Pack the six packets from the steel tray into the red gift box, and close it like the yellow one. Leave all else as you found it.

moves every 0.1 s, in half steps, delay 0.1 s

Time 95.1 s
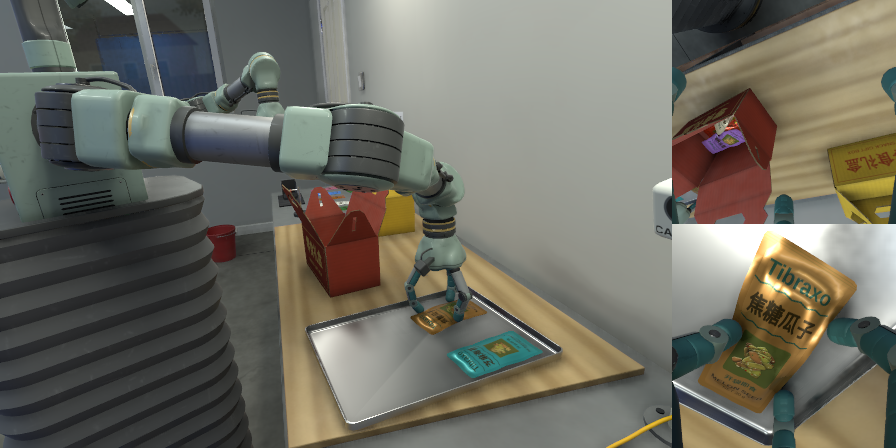C518 R543604407503600494458506591066t500459647i536520646m464521647e503518357 L452536513503600492468509594142t500582647i571459647m429459647e390502545

Rt500512500i490494500m510494500
Rt500513500i490494500m510494500
Rt500508500i489494500m511493500
Rt500499499i489493500m511493500
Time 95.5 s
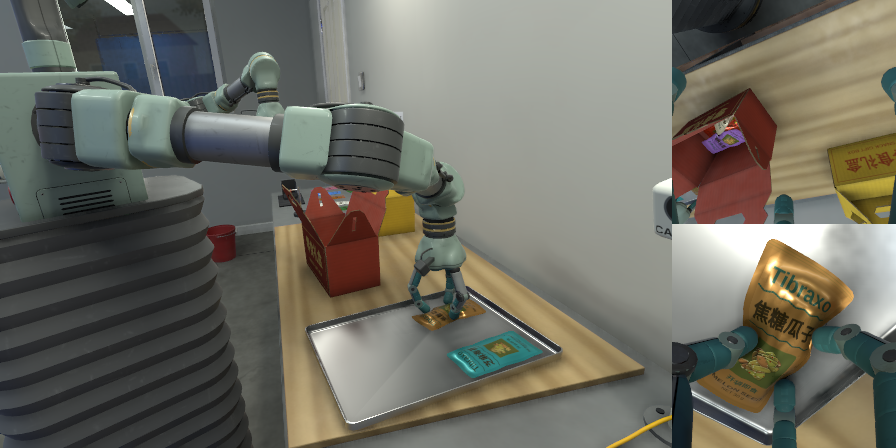C518 R543604407503600494458506591044t500471648i526516647m474516647e503518357 L452536513503600492468509594142t500582647i571459647m429459647e390502545

Ri488492499m512492499
Ri488492499m513492499
Rt500509498i497497497m504497497
Rt500515497i495496495m506496495
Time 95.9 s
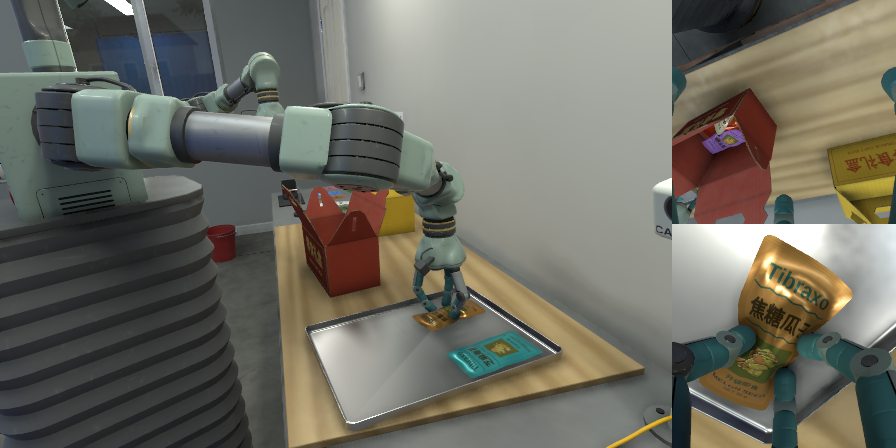C518 R543604407503600494458506591031t500467648i515510648m484510648e503518357 L452536513503600492468509594142t500582647i571459647m429459647e390502545

Rt500518495i492494493m509494493
Ri492494495
Rt500510497m506495497
Ri496496498
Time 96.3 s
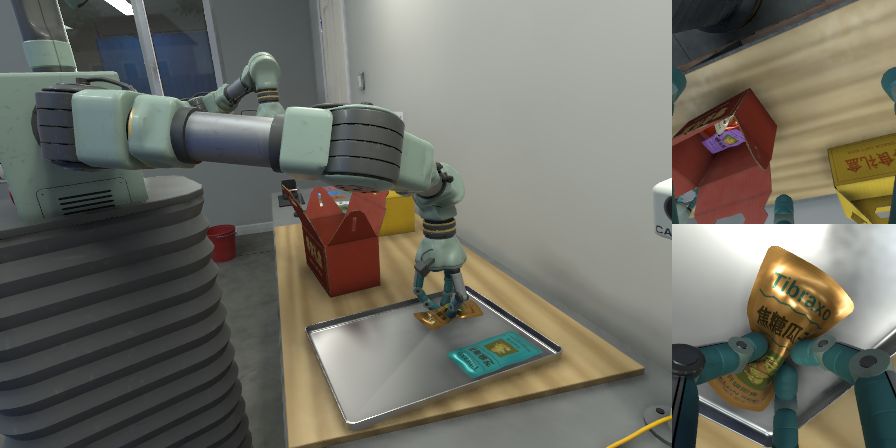C518 R543604407503600494458507591015t500479645i510508643m491507643e503518357 L452536513502600492468508594142t500582647i571459647m429459647e390502545

Rt500506498m502497499
Rt500506498i497496499m503497499
Rt500506498i497496499
Rm502497499
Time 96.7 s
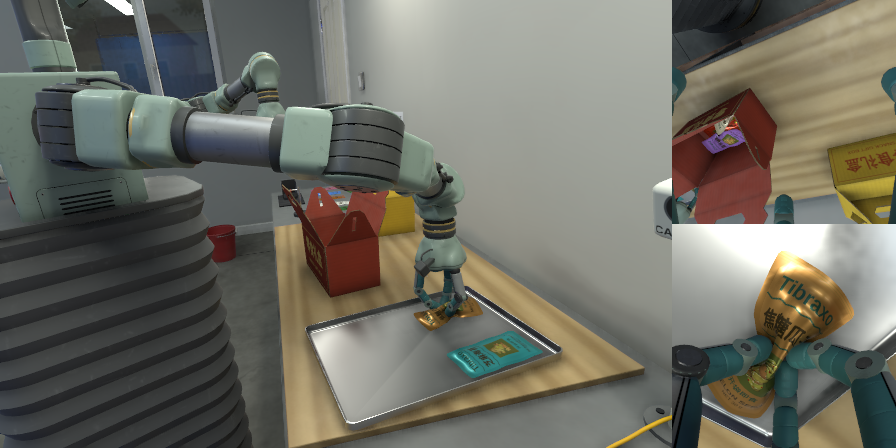C518 R543604407503600494458507591009t500482645i508506643m493506642e503518357 L452536513502600492468508594142t500582647i571459647m429459647e390502545

Rt500506498i496496498m502497499
Rm503497498
Rt500506498
hold
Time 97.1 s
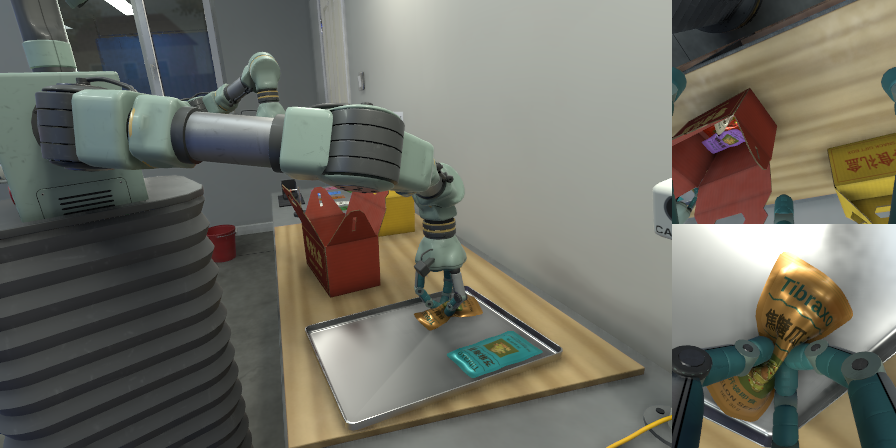C518 R543604407503600494458507591006t500483645i506505643m494505643e503518357 L452536513502600492468508594142t500582647i571459647m429459647e390502545

Rt500506498m503497499
Ri497496498
hold
R498488500i498497499m502497499
